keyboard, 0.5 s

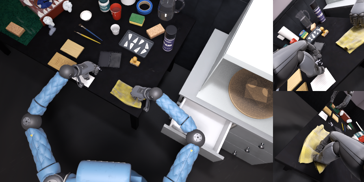R -8 1395 459, 0 100 0, -85 0 53, 5, tips 16 31 125, 24 53 125, 6 53 126, -13 48 121. L -272 1292 565, 0 100 0, -67 0 -74, 33, tips 17 -22 123, 26 -71 125, 6 -71 125, -15 -71 121. Camera 1598, -1 94 34, 100 1 0

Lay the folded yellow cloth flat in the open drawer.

R> r32 x5 thumb 4 23 -14 index -1 -13 -8 middle 0 -7 -4 ring 0 -1 0
